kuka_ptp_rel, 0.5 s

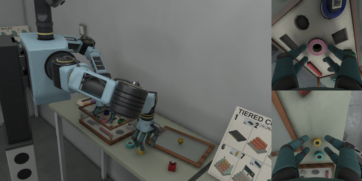R joints 91 72 -117 120 -103 68 40, 378 -290 60, 0 0 -100, -98 -20 0, 41, tips 19 -29 131, 19 28 131, -19 29 131, -19 -28 131. L joints 81 27 -113 118 -109 61 80, 310 14 34, -5 -16 -99, 97 -26 0, 55, tips 18 36 131, 19 -35 131, -19 -32 131, -19 32 131. Torso joints 746. Base. Camera -111 -1037 704, 46 80 -40, 88 -48 4

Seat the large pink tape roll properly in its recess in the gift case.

R: GRIP(40.6)
L: PTP_REL {A1 1.98, A2 0.88, A3 1.77, A4 2.15, A5 2.35, A6 1.86, A7 0.14}
L: GRIP(55.5)
L: SET_thumb({thumb_x 0.0, thumb_y -2.2, thumb_z 0.0})
L: SET_ring({ring_x 0.0, ring_y 1.0, ring_z 0.0})
